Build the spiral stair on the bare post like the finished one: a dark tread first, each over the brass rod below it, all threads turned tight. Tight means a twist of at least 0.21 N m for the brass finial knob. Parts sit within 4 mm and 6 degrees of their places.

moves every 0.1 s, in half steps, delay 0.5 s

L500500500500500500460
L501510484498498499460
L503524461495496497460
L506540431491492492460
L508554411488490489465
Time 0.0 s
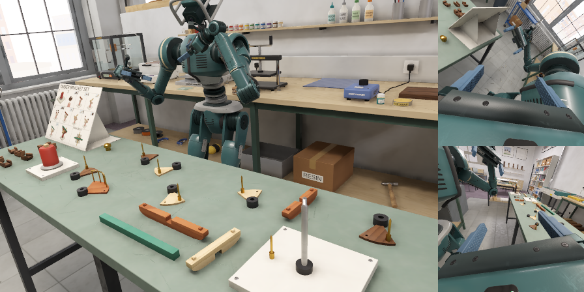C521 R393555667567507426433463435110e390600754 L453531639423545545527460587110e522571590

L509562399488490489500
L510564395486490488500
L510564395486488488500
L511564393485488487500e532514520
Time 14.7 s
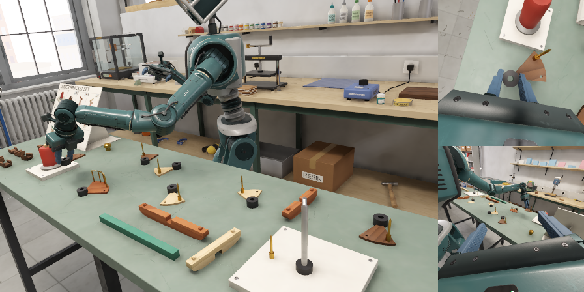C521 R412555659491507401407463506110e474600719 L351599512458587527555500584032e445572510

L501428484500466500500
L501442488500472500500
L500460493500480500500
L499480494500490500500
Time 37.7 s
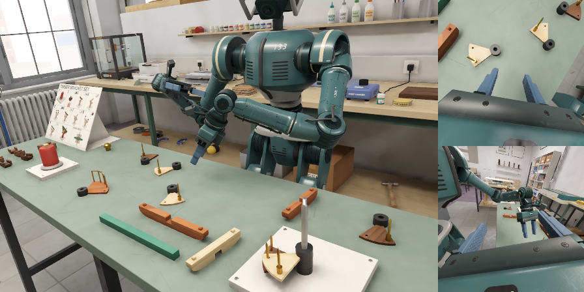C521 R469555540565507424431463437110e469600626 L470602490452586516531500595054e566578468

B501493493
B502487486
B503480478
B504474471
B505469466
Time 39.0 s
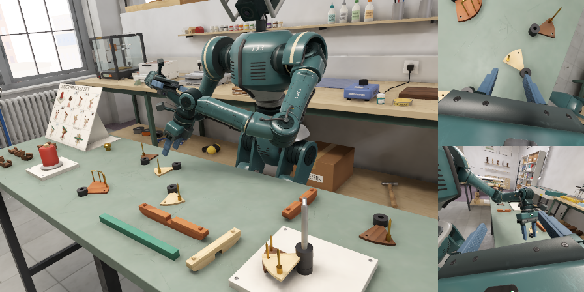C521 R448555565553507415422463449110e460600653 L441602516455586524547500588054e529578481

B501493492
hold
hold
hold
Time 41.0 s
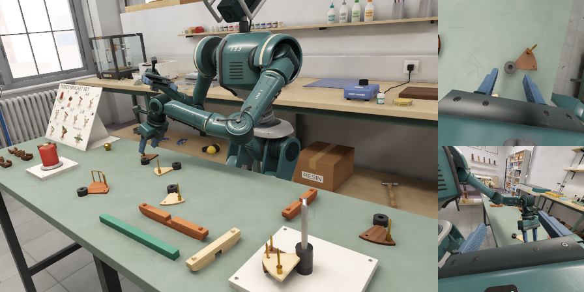C521 R435555586543507410417463458110e458600670 L416613542458586529556500583054e506581496

hold
hold
L500498500500500500467
hold
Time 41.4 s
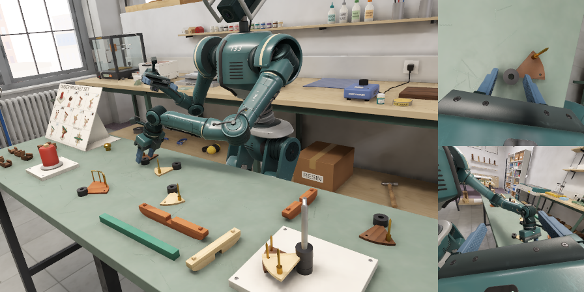C521 R435555586543507410417463458110e458600670 L412622544458586529556500583054e504583501

hold
hold
hold
hold
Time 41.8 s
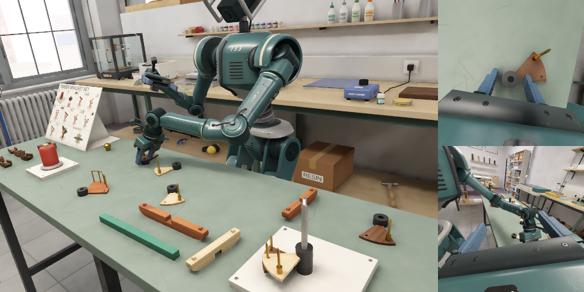C521 R435555586543507410417463458110e458600670 L412622545458586529556500583050e504583501

hold
hold
L501476498
L503448495500498500500
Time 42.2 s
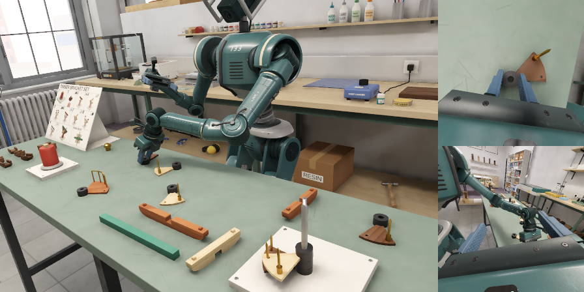C521 R435555586543507410417463458110e458600670 L412622545458586529556500583032e504583501

L513430475500488500500
L527430451500478500500
L539440430500468500500
L544452416500464500500e547496457
L546460413501462498500
L548462414501460498500
L548462414500460500500
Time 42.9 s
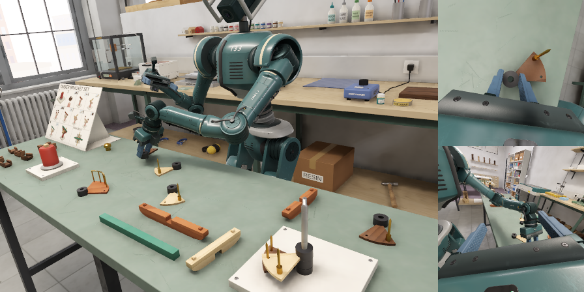C521 R434555587543507410417463458110e458600670 L414612541456586526552500586032e506580496

L549462412498462499500
L549460412498462499500
L549458412500460500500
L549460412501460498500
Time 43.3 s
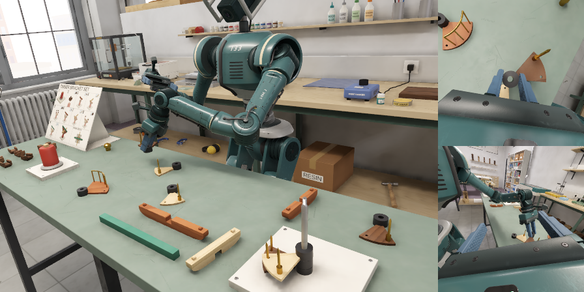C521 R435555586543507410417463458110e458600670 L423601525451586514528500596032e516579487

L549460412501462498500
L549460412500462500500
L551462413500460500500
L552464414498460499500
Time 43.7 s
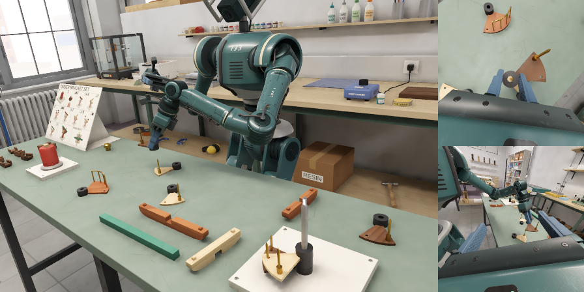C521 R435555586543507410417463458110e458600670 L433593507449586500500500600032e526576479

L553466413498462499500
L554468411500462500500e539484486
L556472412500460500500
L558476413500460500500
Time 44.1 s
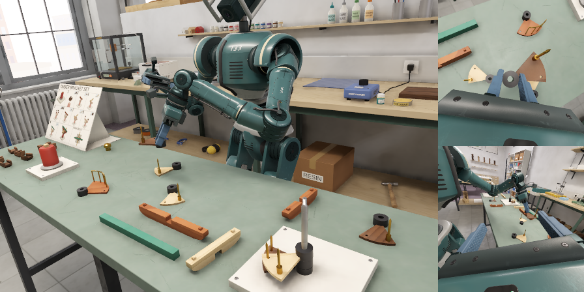C521 R435555586543507410417463458110e458600670 L444585488451586486472500596032e535571474

L559478415498460499500
L561480416500462500500
L562482414500462500500
L564486415500462500500
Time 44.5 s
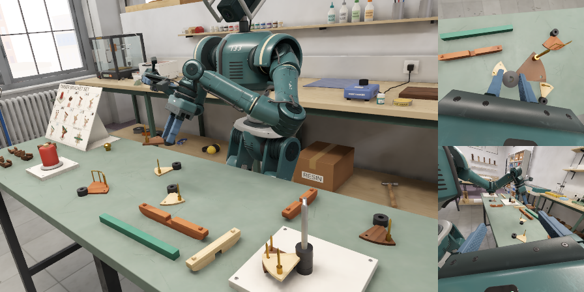C521 R435555586543507410417463458110e458600670 L455578470456586473446499584032e544567471

L565488416498460499500
L565492416498460499500
L568494416500460500500
L570498417500460500500
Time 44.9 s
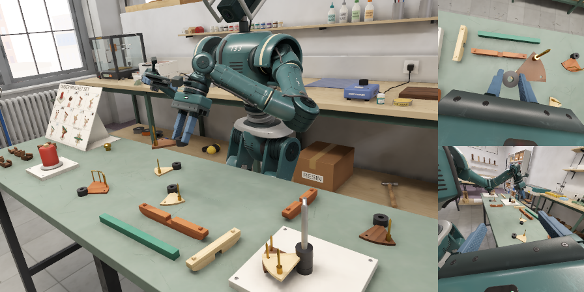C521 R435555586543507410417463458110e458600670 L468573453466586462425499566032e553563469

L570498417500462500500
L570498417500462500500
L570498417500460500500
L570500420498460499500
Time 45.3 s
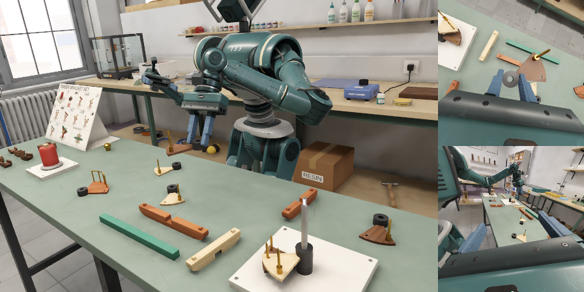C521 R435555586543507410417463458110e458600670 L482571436478586454409500542032e560559468

L570498420498462499500
L572498418498462499500
L572498418500460500500
L569500421500462500500
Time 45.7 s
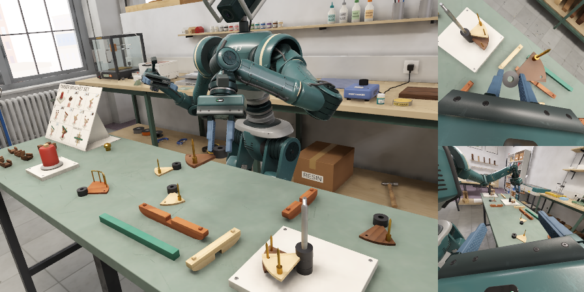C521 R435555586543507410417463458110e458600670 L497570418492586450401499516032e565556468

L564500425498464499500e481478492
L552498439498470499500
L537498457498478499500
L518500478
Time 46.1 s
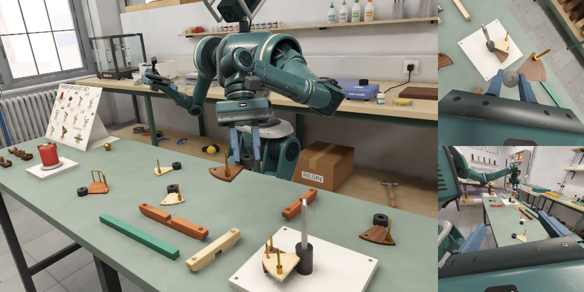C521 R435555586543507410417463458110e458600670 L514570400508586450401500484032e565553467

hold
L500498500499500502500e506494499
Le508490498
L500498500
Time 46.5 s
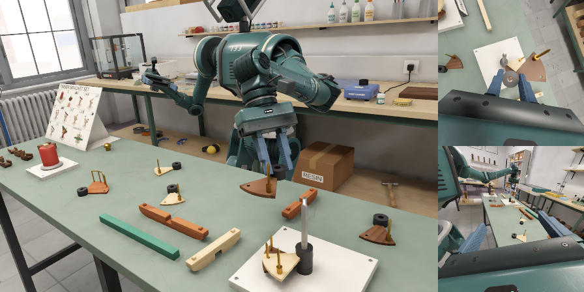C521 R435555586543507410417463458110e458600670 L525570388518586453407500464032e561550466

hold
hold
L515504479
L530510460501498498500
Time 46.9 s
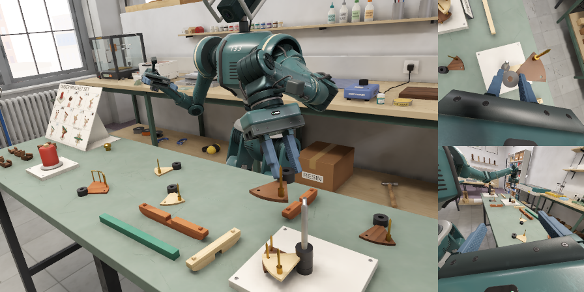C521 R435555586543507410417463458110e458600670 L526570386520586453408500461032e561549466

L534516455
L527520465498496499500
L516522480
L506528492
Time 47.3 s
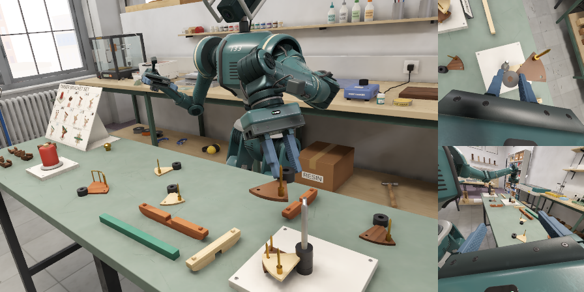C521 R435555587543507410417463458110e458600670 L527570385519586453408500462032e561548466

L500536500
L499542502
L500554500
L500568500
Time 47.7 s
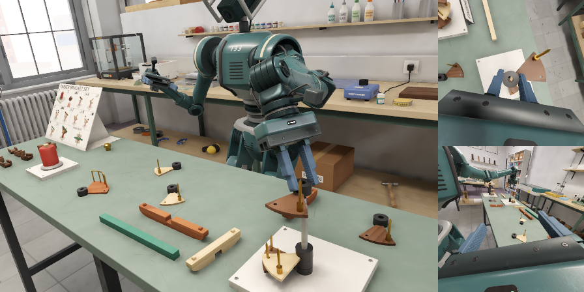C521 R435555586543507410417463458110e458600670 L533574378521586453409500459032e558548465

L499568502
L499558502
L499554502502502501500
L500556500
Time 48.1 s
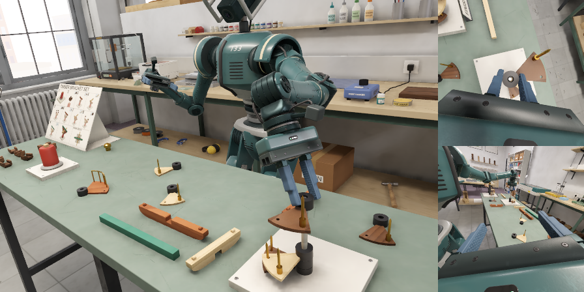C521 R435555587543507410417463458110e458600670 L533583378521586453409500459032e560551466

L500550500500502500500
L499536502
L499518502
L500506500500500500518
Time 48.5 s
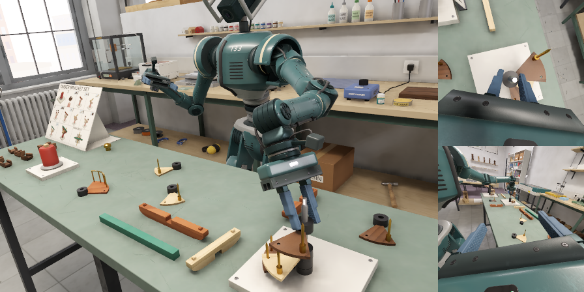C521 R435555586543507410417463458110e458600670 L533596378521586453409500460032e561555467

L500500500
L500498500
hold
hold
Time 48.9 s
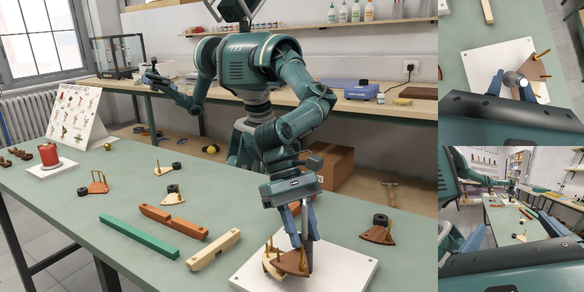C521 R435555586543507410417463458110e458600670 L533604378521586453408500460032e561558468

hold
hold
hold
L495478511500500500504
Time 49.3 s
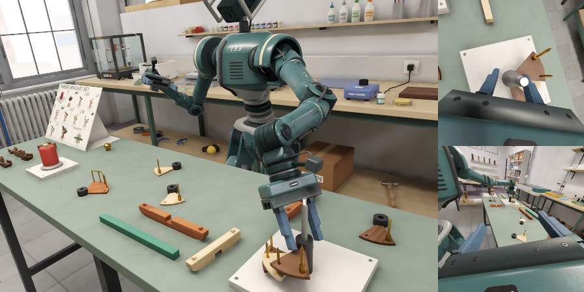C521 R435555586543507410417463458110e458600670 L533604378521586453408500461050e560558468

L490454525
L484430540
L478420553500502500500
L463430567502510501500
L451454578503520499500
L439484587504530501500
L434508591504536501500
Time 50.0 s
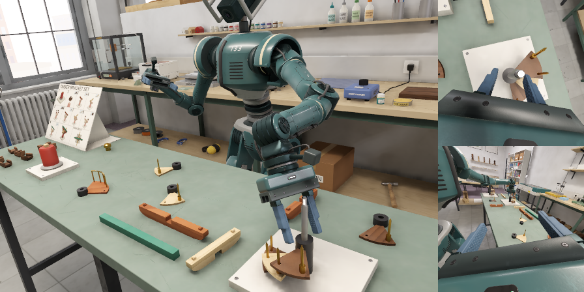C521 R435555586543507410417463458110e458600670 L531595382521586453408500460054e565555468

L432518591504538501500
L429520592506538499500
L429520592507538500500
L430522593506538502500
